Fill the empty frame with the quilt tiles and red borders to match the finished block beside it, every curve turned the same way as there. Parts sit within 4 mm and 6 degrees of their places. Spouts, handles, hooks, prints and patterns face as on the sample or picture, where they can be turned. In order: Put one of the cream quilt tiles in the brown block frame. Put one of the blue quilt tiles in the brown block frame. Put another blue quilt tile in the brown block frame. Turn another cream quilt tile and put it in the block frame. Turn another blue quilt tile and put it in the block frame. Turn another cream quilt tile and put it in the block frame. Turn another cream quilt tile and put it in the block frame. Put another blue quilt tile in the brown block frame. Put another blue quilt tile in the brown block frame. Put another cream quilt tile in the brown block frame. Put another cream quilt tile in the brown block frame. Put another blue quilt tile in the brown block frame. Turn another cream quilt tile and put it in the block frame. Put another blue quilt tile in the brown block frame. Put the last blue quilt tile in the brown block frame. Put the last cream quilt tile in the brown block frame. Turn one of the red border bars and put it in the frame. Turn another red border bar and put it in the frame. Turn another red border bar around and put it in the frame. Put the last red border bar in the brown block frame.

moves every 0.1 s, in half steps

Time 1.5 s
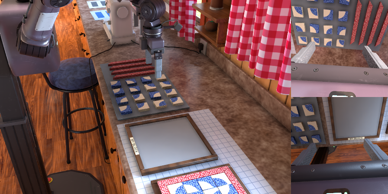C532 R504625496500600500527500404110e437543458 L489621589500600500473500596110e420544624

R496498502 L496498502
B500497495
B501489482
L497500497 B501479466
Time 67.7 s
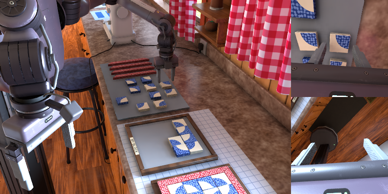C532 R452607358500600500456500410110e378524373 L520684581500600500597500525060e457578595

hold
hold
hold
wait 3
L498496496
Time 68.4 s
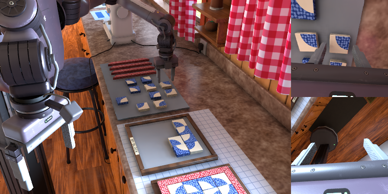C532 R452607358500600500456500410110e378524373 L520684581500600500597500525060e456578595

hold
hold
hold
L497510500
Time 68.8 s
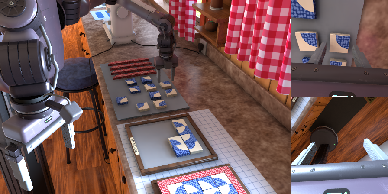C532 R452607358500600500456500410110e378524373 L520684581500600500597500525060e456578595

L497520500
L496520499
L497514497
L497506497
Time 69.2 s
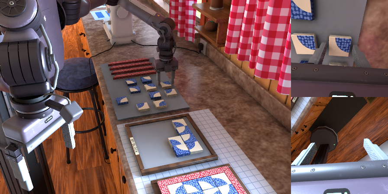C532 R452607358500600500456500410110e378524373 L520689581500600500597500525060e458579595

hold
L497498500
hold
L497498500500500500484
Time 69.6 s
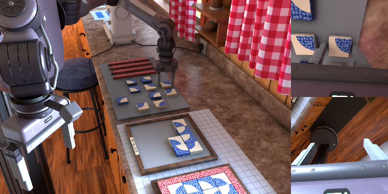C532 R452607358500600500456500410110e378524373 L520689581500600500597500525060e458579594

hold
hold
hold
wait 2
L497496497500500500494
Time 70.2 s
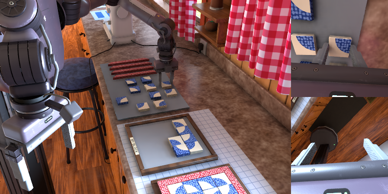C532 R452607358500600500456500410110e378524373 L520689581500600500597500525049e458579594

L497488497
L498476496500502500500
L497466485500508500500
L497458472501514498500
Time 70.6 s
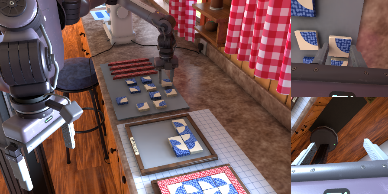C532 R452607358500600500456500410110e378524373 L520683579500600500598500521049e457578595

L497462453501520498500
L497472438501528498500
L499484426501534498500
L500494422500536497500
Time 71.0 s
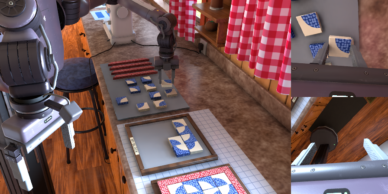C532 R452607358500600500456500410110e378524373 L520678565502600500600498498049e458578595

L497500422498534499500
L498498421498534499500
L498498421500536497500
L497498422500536497500
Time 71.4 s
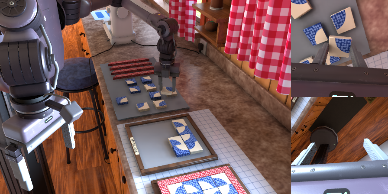C532 R452607358500600500456500410110e378524373 L520679547503600499596497472049e464580591

L497498422498536499500e540504474
L497498422498534499500e544502469
L500498422500534497500e544502466
L500498422500536497500
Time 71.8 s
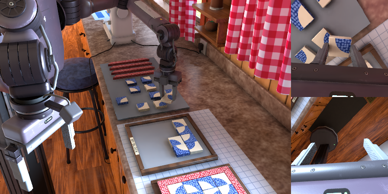C532 R452607358500600500456500410110e378524373 L520679530504600498585495447049e472580585

L498498421497536497500
L497498422497536497500
L497498422498534499500
L497498422498534499500
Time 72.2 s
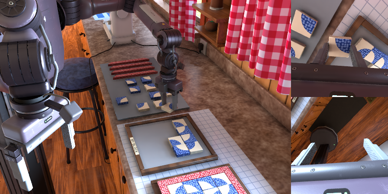C532 R452607358500600500456500410110e378524373 L520679513504600495567494426049e481582576

L497498422498536499500
L499500423497536497500
L499502423497534497500e537502440
L496506424498534499500e537500434
